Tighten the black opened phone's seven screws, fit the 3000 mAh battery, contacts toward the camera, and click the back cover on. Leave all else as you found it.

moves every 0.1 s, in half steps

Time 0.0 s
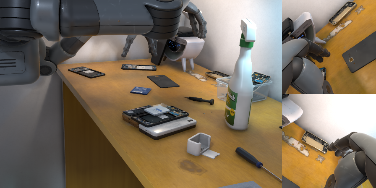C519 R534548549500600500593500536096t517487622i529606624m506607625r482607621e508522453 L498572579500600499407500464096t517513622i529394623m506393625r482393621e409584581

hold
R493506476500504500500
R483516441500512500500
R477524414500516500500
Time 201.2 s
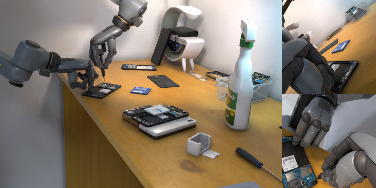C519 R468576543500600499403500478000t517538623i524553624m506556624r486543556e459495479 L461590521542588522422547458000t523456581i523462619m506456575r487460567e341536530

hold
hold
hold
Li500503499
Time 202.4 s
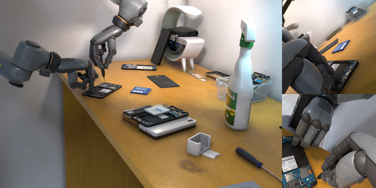C519 R468576543500600499403500478000t517538623i524553624m506556624r486543556e459495479 L461590521542588522422547458000t523456581i523460620m506456575r487460567e341536530

R496508501
R496510501
R497508503 Li500502499
R500508502 Li500503499
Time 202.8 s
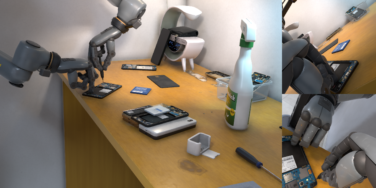C519 R467578543500600500403500478000t517538623i524553624m506556624r486543556e459496480 L461590521542588522422547458000t524456581i523460620m506456575r487460567e341536530

R500506502
R500506500
Li500503498
hold
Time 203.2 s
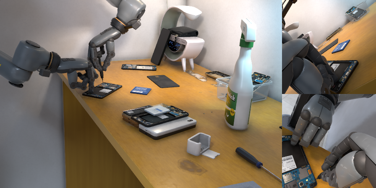C519 R467578543500600500403500478000t517538623i524553624m506556624r486543556e458496480 L461590521542588522422547458000t523456581i523460620m506456575r487460567e341536530

hold
hold
Li500504498
hold
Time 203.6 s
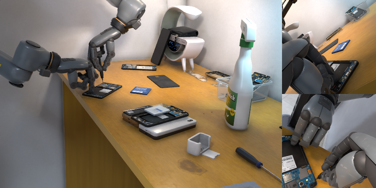C519 R467578543500600500403500478000t517538623i524553624m506556624r486543556e458496480 L461590522542588522422547458000t524456581i523460620m506456575r487460567e341536530

hold
Li500504498
hold
Li500505498
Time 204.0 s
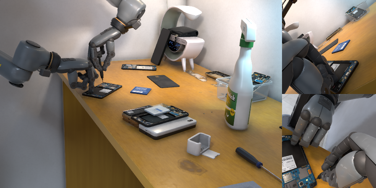C519 R467578543500600500403500478000t517538623i524553624m506556624r486543556e458496480 L461590521542588522422547458000t523456581i523461620m506456575r487460567e341536530

hold
hold
R502500500 Li500504497
R502496500 Li500504497
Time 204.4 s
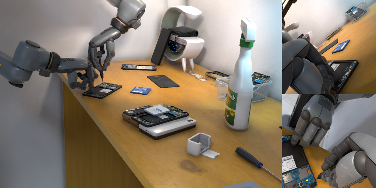C519 R467578543500600500403500478000t517538623i524553624m506556624r486543556e458496480 L461590521542588522422547458000t523456581i523460620m506456575r487460567e341536530

R502496500 Li500504498
R504498501
R504502501
R501506502
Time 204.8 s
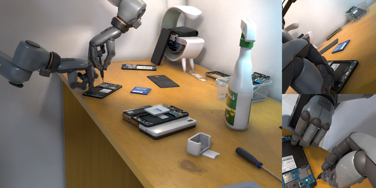C519 R467577543500600500402500478000t517538623i524553624m506556624r486543556e459496480 L461590521542588522422547458000t523456581i523460620m506456575r487460567e341536530

Li500503498
R501506502
R502504500
hold
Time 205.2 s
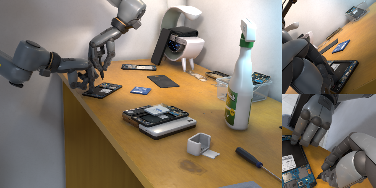C519 R467578544500600500403500478000t517538623i524553624m506556624r486543556e458496480 L461590521542588522422547458000t523456581i523460620m506456575r487460567e341536530

hold
hold
hold
hold
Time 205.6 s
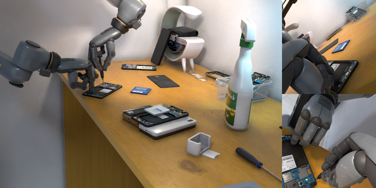C519 R467578544500600500403500478000t517538623i524553624m506556624r486543556e458496480 L461590521542588522422547458000t523456581i523460620m506456575r487460567e341536530

hold
Li500504498
hold
hold
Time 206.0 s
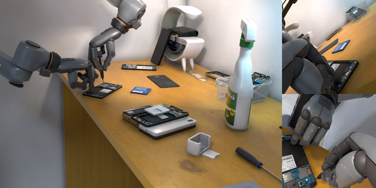C519 R467578544500600500403500478000t517538623i524553624m506556624r486543556e458496480 L461590521542588522422547458000t523456581i523460620m506456575r487460567e341536530

hold
R502500500
R502496500
R502496500
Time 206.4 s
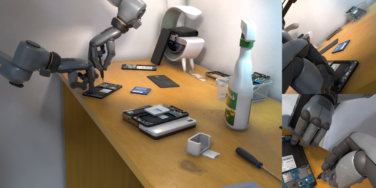C519 R467577544500600499403500478000t517538623i524553624m506556624r486543556e458496480 L461590522542588522422547458000t523456581i523461620m506456575r487460567e341536530

R502498500
R502502500
R502506500
R502508500 Li500504498
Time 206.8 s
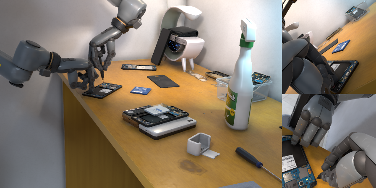C519 R467578544500600500402500478000t517538623i524553624m506556624r486543556e458496480 L461590521542588522422547458000t523456581i523461620m506456575r487460567e341536530

hold
R502504500
hold
hold
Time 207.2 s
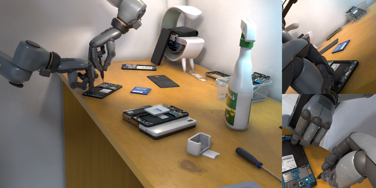C519 R467578544500600500403500478000t517538623i524553624m506556624r486543556e458496480 L461590521542588522422547458000t523456581i523460620m506456575r487460567e341536530

hold
hold
hold
hold
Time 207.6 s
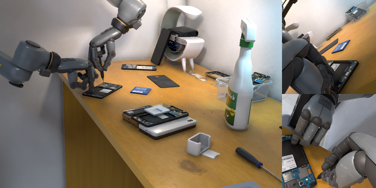C519 R467578544500600500403500478000t517538623i524553624m506556624r486543556e458496480 L461590521542588522422547458000t523456581i523460620m506456575r487460567e341536530

hold
hold
hold
R501506502500528500500e515500473
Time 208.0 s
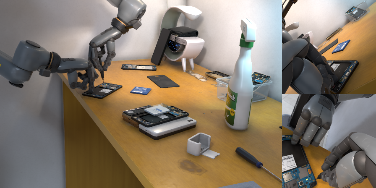C519 R467578544500600500402500480000t517538623i524553624m506556624r486543556e458496480 L461590521542588522422547458000t523456581i523460620m506456575r487460567e341536530

R501506502500558500500
R502506500502584500500
R503506503502600500500 Li500503498
R503506503501608502500e525512387
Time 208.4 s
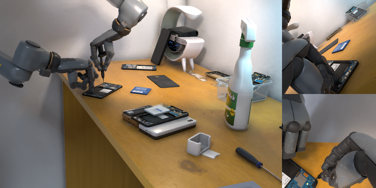C519 R467578545501600500409501542000t517538623i524553624m506556624r486543556e465498463 L461590522542588522422547458000t523456581i523460620m506456575r487460567e341536530

R505508503501608502500
R506508501502604500500
R504508501501598502500e495516419 Li500504498
R504508501501592502500e477536431
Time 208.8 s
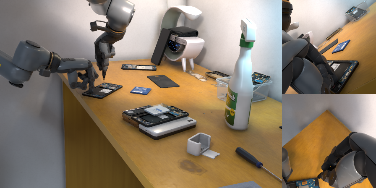C519 R468578545500600499461501592000t517538623i524553624m506556624r486543556e467499444 L461590521542588522422547458000t524456581i523460620m506456575r487460567e341535530

R504506501501588502500e462554444
R504506501502588500500 Li500504498
R504506501502596500500 Li500504498
R504506501502606500500 Li500504498
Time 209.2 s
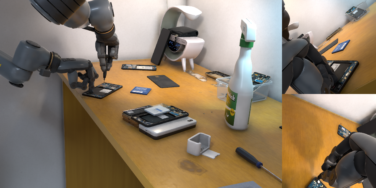C519 R469578545499600500528501596000t517538623i524553624m506556624r486543556e456513435 L461590521542588522422547458000t523456581i523461620m506456575r487460567e341535530

R506506499500610500500
R506506499500610498500
R505508497500608498500
R505506497500608500500e429538574
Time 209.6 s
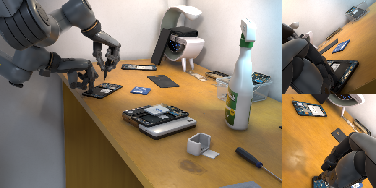C519 R470578545500600501583500556000t517538623i524553624m506556624r486543556e437528442 L461590521542588522422547458000t523456581i523461620m506456575r487460567e341535530

R503508497498610500500
R501508496498596500500e471502579
R499506498498556500500e498494545
hold
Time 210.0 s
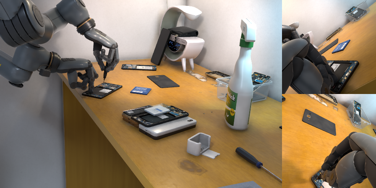C519 R470578545500600500600500495000t517538623i524553624m506556624r486543556e430530456 L461590522542588522422547458000t523456581i523461620m506456575r487460567e341535530

hold
hold
hold
hold
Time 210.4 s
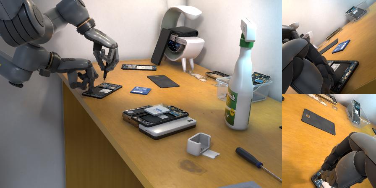C519 R470578545500600500600500495000t517538623i524553624m506556624r486543556e430530457 L461590522542588522422547458000t523456581i523461620m506456575r487460567e341535530

hold
hold
hold
hold
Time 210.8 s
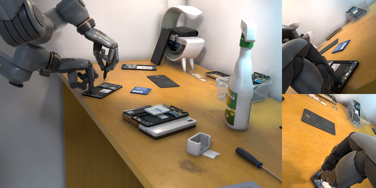C519 R470578545500600500600500495000t517538623i524553624m506556624r486543556e430530457 L461590521542588522422547458000t523456581i523461620m506456575r487460567e341535530

hold
Li500503498
R502496500
R502486500500498500500
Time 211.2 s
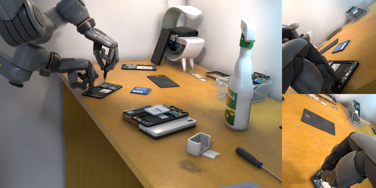C519 R470577545500600500600500495000t517538623i524553624m506556624r486543556e430530457 L461590522542588522422547458000t523456581i523461619m506456575r487460567e341535530

R502486500500478500500
R501492502500454500500
R501498502500426500500e542488434 Li500503499
R501498504500404500500
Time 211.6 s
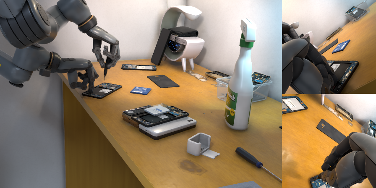C519 R470575545500600500593500535000t517538623i524553624m506556624r486543556e435529449 L461590522542588522422547458000t523456581i523461619m506456575r487460567e341536530

R500500502500392500500 Li500504498
R500500502500390500500e572446433
R500498502502390500500
R500498502501398502500 Li500503498
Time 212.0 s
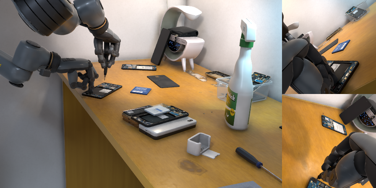C519 R469575545501600499539500592000t517538623i524553624m506556624r486543556e450519435 L461590522542588522422547458000t523456581i523462619m506456575r487460567e341535530

R502498500501436502500
hold
hold
hold
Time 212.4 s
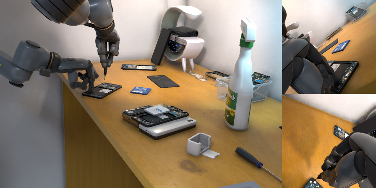C519 R469575545500600500522500598000t517538623i524553624m506556624r486543556e457512434 L461590522542588522422547458000t523456581i523462619m506456575r487460567e341535530

R502502500500500500500
hold
hold
Li500503499
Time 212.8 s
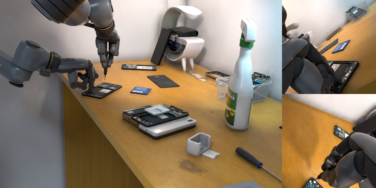C519 R469575545500600500522500598000t517538623i524553624m506556624r486543556e457512434 L461590522542588522422547458000t523456581i523462619m506456575r487460567e341535530

hold
Li500504498
Li500503498
hold
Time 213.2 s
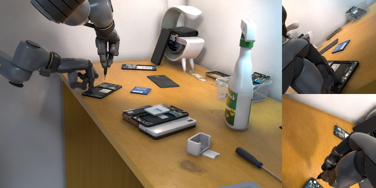C519 R469575545500600500522500598000t517538623i524553624m506556624r486543556e457512434 L461590521542588522422547458000t523456581i523462619m506456575r487460567e341535530

hold
hold
R498502500500464500500
R498502500500428500500
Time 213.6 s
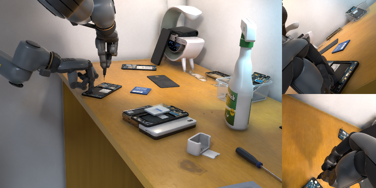C519 R469575545500600500504500600000t517538623i524553624m506556624r486543556e459510434 L461590521542588522422547458000t523456581i523462619m506456575r487460567e341535530

R502500499500414500500
R502502499498412500500
R500500498498412500500
R498498500500406502500
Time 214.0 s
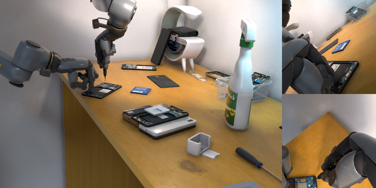C519 R469576544501600499451501587000t517538623i524553624m506556624r486543556e468496444 L461590522542588522422547458000t523456581i523462619m506456575r487460567e341535530

R498498500500398502500
R496500499500392502500
R499502498500390502500
R500502498500390502500
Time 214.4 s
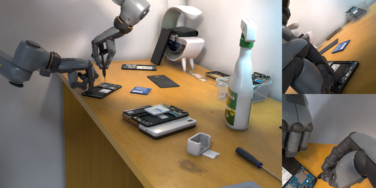C519 R469576544500600501402500518000t517538623i524553624m506556624r486543556e465496464 L461590521542588522422547458000t523456581i523462619m506456575r487460567e341535530

R500502498498394500500 Li500503499
R500500498498430500500
R500500498498472500500
R502500499
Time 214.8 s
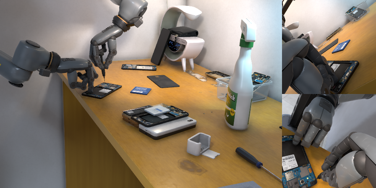C519 R468576543500600500403500477000t517538623i524553624m506556624r486543556e460494479 L461590522542588522422547458000t523457581i523462620m506456575r487460567e341535530

R502500500 Li500503498
hold
hold
Li500502499
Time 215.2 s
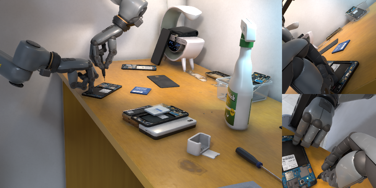C519 R469576543500600500403500477000t517538623i524553624m506556624r486543556e459494479 L461590522542588522422547458000t523456581i523462619m506456575r487460567e341535530

hold
hold
hold
hold
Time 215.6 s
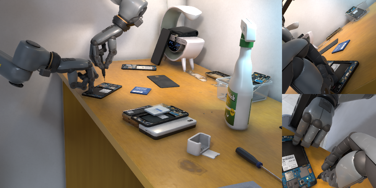C519 R469576543500600500403500477000t517538623i524553624m506556624r486543556e459494479 L461590521542588522422547458000t523456581i523461620m506456575r487460567e341535530

hold
hold
hold
R500504500
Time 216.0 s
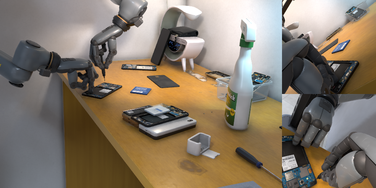C519 R469576543500600500403500477000t517538623i524553624m506556624r486543556e459494479 L461590521542588522422547458000t523456581i523461620m506456575r487460567e341535530

R498508501
R496510501
R498508501
R500508502
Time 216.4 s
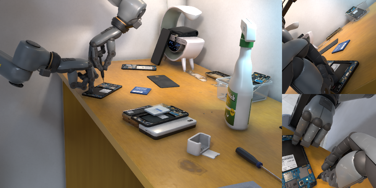C519 R468578543500600500403500477000t517538623i524553624m506556624r486543556e459495479 L461590521542588522422547458000t523456581i523461620m506456575r487460567e341535530

R500508502 Li500502499
hold
hold
hold
